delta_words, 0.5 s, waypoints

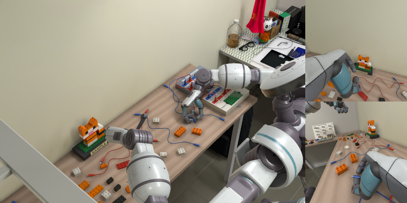R 209 1554 1510, 23 76 -61, -93 -1 -36, 7, tips 24 39 134, 26 78 135, 9 54 92. L -149 1283 1152, 12 82 57, 98 0 -21, 6, tips 24 -39 134, 26 -77 136, 8 -54 93. Camera 1560, -1 68 73, 100 1 0

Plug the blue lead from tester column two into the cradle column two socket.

R down 7 tipaway 0 close 1t500500500i500500500m500500500 L right 0 close 1t500501500i500500500m500500500
